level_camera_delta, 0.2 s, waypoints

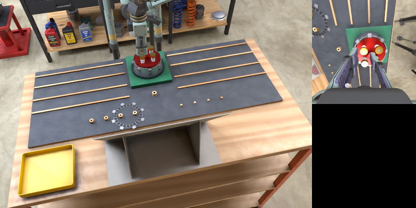R -84 749 881, 0 100 0, -13 0 99, 31. Base. Camera 926, -2 79 61, 100 3 0

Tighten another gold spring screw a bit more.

R500513500500500500500 B500500500
